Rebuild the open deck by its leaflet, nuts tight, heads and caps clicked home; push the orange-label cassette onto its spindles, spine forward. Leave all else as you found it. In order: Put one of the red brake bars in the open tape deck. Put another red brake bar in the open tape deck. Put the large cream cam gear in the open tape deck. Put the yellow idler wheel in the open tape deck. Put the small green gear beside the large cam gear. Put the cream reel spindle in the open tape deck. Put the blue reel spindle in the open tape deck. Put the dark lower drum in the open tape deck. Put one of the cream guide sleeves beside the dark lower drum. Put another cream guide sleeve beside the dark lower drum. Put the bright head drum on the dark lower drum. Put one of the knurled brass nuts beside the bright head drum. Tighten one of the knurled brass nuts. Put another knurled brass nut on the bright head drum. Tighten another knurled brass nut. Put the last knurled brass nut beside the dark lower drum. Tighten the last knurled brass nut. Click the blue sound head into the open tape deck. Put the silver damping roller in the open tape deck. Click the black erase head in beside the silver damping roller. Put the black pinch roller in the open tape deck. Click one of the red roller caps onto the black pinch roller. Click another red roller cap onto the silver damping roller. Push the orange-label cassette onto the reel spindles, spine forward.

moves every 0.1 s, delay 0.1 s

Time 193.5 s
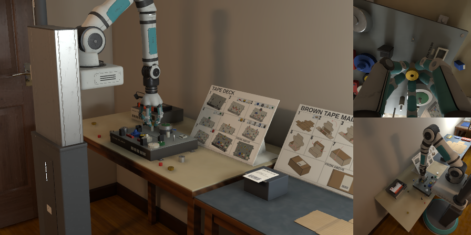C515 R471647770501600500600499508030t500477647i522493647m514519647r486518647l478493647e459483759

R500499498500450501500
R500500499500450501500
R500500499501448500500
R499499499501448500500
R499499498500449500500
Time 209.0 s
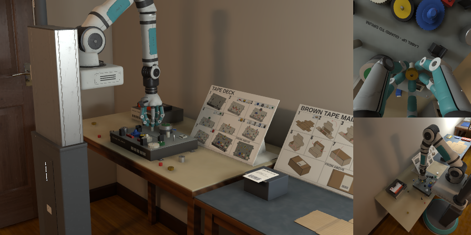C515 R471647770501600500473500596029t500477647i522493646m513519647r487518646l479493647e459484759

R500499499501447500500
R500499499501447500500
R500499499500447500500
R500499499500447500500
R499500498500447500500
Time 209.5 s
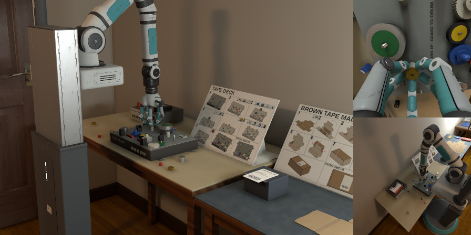C515 R471647770501600500404501528029t500477647i522493646m513519647r487518646l479493647e459484759

R500500498500448501500
R500499499500456501500
R500499499501476500500
R499499499501493500500
hold
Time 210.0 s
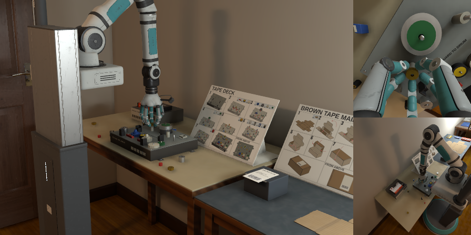C515 R471647770500600500409500459029t500477647i522493646m513519647r487518646l479493647e459484759

R500499499
hold
hold
R500499499500505500500t500503500i498501500m499498500r501498500l503501500
R500500499500513500500t500505500i496501500m497496500r502496500l505502500
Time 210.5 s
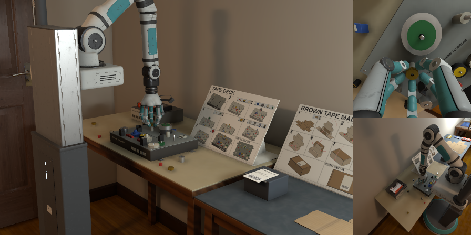C515 R471647770500600500409500459029t500477647i522493646m513519647r487518646l479493647e459484759

R500500499500529500500t500505500i495501500m497496500r503496500
R500499498500544500500t500505500i495501500m497496500r503496500l505502500
R499499498500551500500t500500499i500501500m500499500r503496500l505502500
R499500499500552500500t500503498i497502498m497496498r502497498l504500498
R499500499500552500500t500507496i492504495m494492495r505493495l509502494
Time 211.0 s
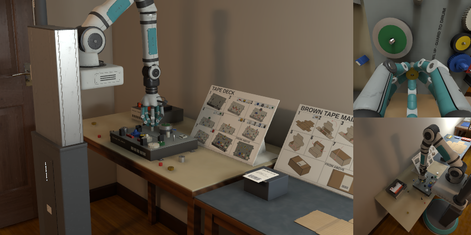C515 R471647770500600501404500529022t500480647i519493647m512515648r489515647l483495648e459484759

R499500498500552500500t500511494i487505492m490489492r507490492l514503491
R500499498500552500500t500512494i486505492m490489492r507490493
R499499498500552500500i487505493l514503492
R499499499500553500500t500510495
R499499499500553501500i488505494m492489493
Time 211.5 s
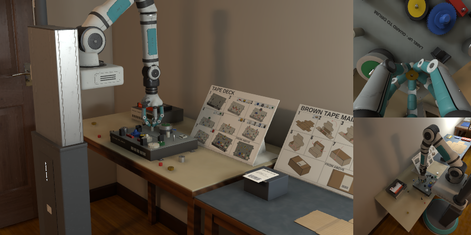C515 R471647770500600501472499596019t500482646i517494646m510515646r490514646l483496646e459484759

R499499499499552501500l515502492
R499499499499552500500
R499499499500553500500
R499499499500553500500
R499499499500552500500
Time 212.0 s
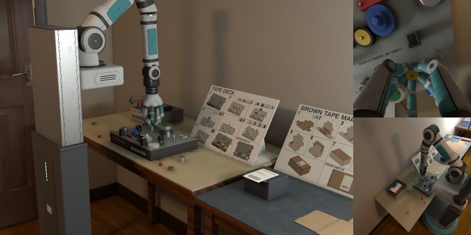C515 R471647770500600501566499575019t500482646i517494646m510515647r489514646l483496646e459484759

R499499499500552500500
R499499499499553500500
R499499499499553501500
R500499499500553500500
R500499499500553500500
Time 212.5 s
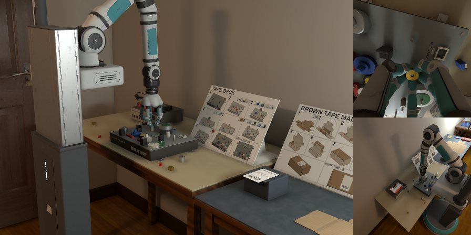C515 R471647769500600501599500485019t500482646i517494646m510515647r490514646l483496646e459484759

R499499500500553500500
R500499500500552500500r506488493l515501492
R500499499499552500500
R500499500499552500500t500509496i488507493m490489492r504487493l515499492
R500499500500552500500
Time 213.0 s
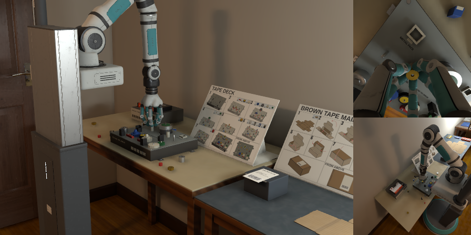C515 R471647769500600501542501409019t500482646i516491646m513513647r492515646l483497646e459484759

R500499499500536500500i489510493m487492492r501485493l515498492
Ri490512493l515497493
Rt500510495i491513493m485495493r500484493l516496493
hold
Rt500511494i489512492m483495492r502483492l518495491
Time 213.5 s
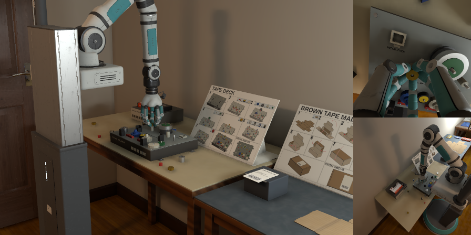C515 R471647770500600501502501400019t500483647i516492646m514511646r490515646l483497646e459484759

R500499499500502500500t500516491i481513486m478488486r508478486l525497485
R500499499500503500500t500518489i478514484m476486484r511476483l528498482
R499499499500504500500t500518489m476486483
R499499499500506499500l529499482
R499499498500519500500m475486483l528498482
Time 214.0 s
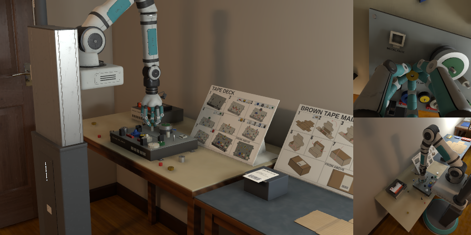C515 R471648770500600501498501400018t500483646i516493646m513512646r489514646l484496646e459484759

R499499498500535500500
R499499499500544500500
R499498499500544500500m474488483l529497482
R499499498499531500500i480516484m472489483l530496481
R498499498499513500500i483517486r507472483l525508483
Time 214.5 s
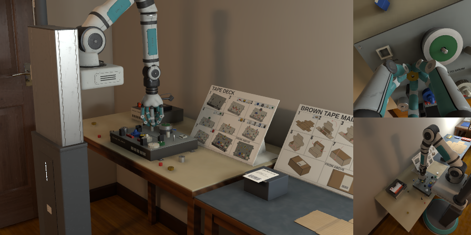C515 R472647770500600501438501421019t500485645i513492645m515510646r493518646l489488644e459484759

Ri486516489r507470482l517518486
Ri489516490m473491484r507469481l516517487
R499499499500500500500
Rt501514491i490517490m472492484r506468481
Rt500515491i491516491r507467480l516515487
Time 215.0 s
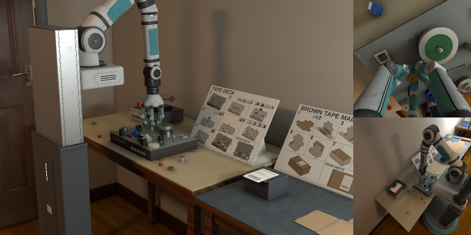C515 R473648770500600500434500424018t500486645i511493644m512510645r491520647l493487643e460484759

Ri492516492r506466480
R500499499500500500500m474491485
Rt501514491i490514491r506465479l516516486
Rt500515490i491506493m475492486
Rt500514491i491505493m474492486l515518486
Ri492505493
R500499499500500500500i493504494m473492486l514519487
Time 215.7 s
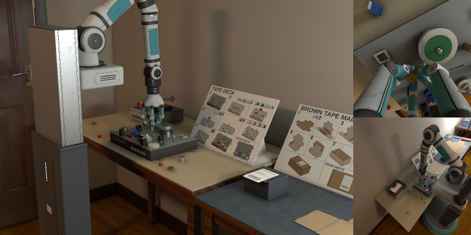C515 R473648769500600500435500424018t500486645i513501644m511510645r489519647l492487643e460484758

Rt500514490m472492485l513519486
Ri494503495r508466478l513520486
Ri495503495l514521484
Rt500508495i499502498m481493491r509476487l509512491
Rt500500499i504501500m491499498r502494498l498505499
Rt500498500i506500501m495500500r501500500l494502501
Rt500498500m495501499r499500500l494502501
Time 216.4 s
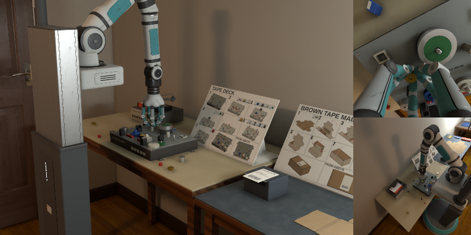C515 R473647769499600499435499424018t500486644i514500643m510511646r488520647l489486642e460484758

R499500500t500498500i504500501r499500500l495502501
Rt500498500i503500500m495501499
Rt500496500i504499500m497504498r497501499l497499500
Rm498505498r497502499l499498500
Ri501499500m499505498r496502499
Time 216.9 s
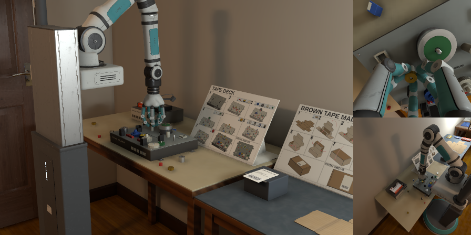C515 R473647769499600500435499424023t500483644i520500643m511512647r487522648l482488644e460484758

Rm501503499r499501500l502499500
R498497499i498500500m503501499r500499500
R494490500501502499500m502500500r502498501l502500500
R491484502501501499500t500499501i500498501m502501501r502497500l499502501
R488484505500497500500t500497502i501496502m501502502l496504502
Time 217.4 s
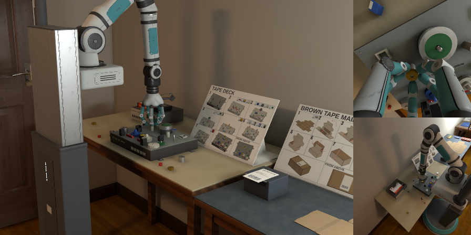C515 R472646770500600500434500425029t500480644i521499643m512517645r485523647l483486644e458483758

R486487508500493500500t500497502i502496502r500498499l495505502
R483492513500490500500t500497501i502496502r500498499l495504502
R478496517500486500500m500501500l497503501
R471498521500480501500
R465499525500475501500
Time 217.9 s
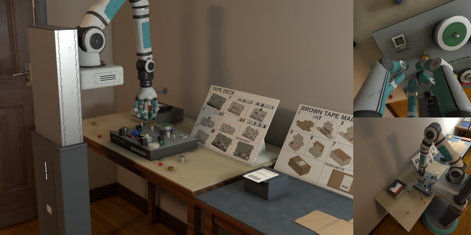C515 R463640776501600500446501416031t500477646i522494646m514519647r486520646l478492646e449478761

R462499529500472500500
R461499530500469500500
R461499530501468500500
R461499529501468501500
R462499529500467501500
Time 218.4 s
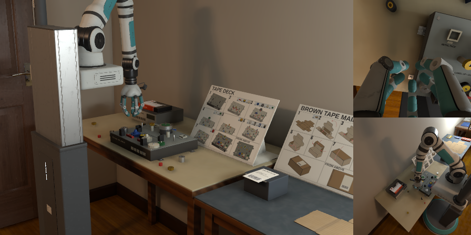C515 R443640792501600500498500400031t500476646i522493646m514519647r486520646l478492646e433478771

R463499529500467500500
R463499529501468500500
R462499529501468501500
R462499528500468501500
R462499529500468501500
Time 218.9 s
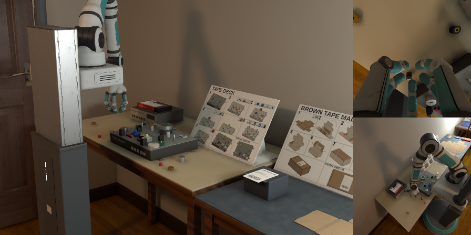C515 R422640809501600500557500418031t500476646i523493646m514519647r486520646l478492646e417480778

R461499530500468501500
R462499529500470501500
R465499527501473500500
R469500523501477500500
R473500520500482501500
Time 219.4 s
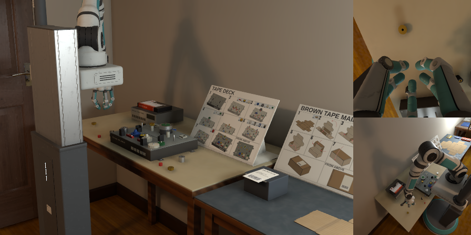C515 R401640825501600500593499463031t500476646i523493646m514519647r486520646l478492646e404485782

R478501517500486501500
R483505513501489501500
R487509509501493500500
R492511505500497500500
R496511502
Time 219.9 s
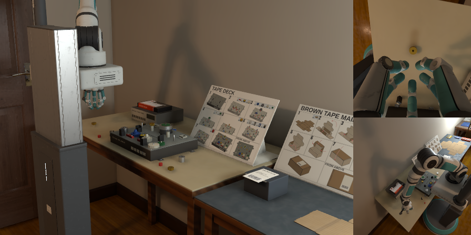C515 R389643835501600500599499488031t500476646i523493646m514519647r486520646l478492646e397490786

R499506500
R500501499
hold
hold
R500494500501497500500t500499500m501501500l499500500
